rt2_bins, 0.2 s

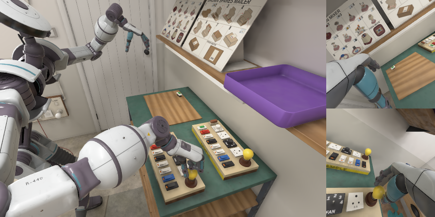R 661 -498 126, 10 -6 -99, 86 -49 12, 7, tips -1 39 153, 44 76 155, 8 56 87. L 610 330 412, 0 0 -100, -100 0 0, 119, tips 22 14 152, 30 -130 154, 6 -130 154. Base. Camera 431 -898 727, 23 80 -55, 96 -29 -2

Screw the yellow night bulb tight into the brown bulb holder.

0 128 128 128 128 128 128 255 130 127 128 127 128 128 128 128 128 128 128 128 128 128 128 0 128 128 128 128 128 128 128 128 128 128 128 128
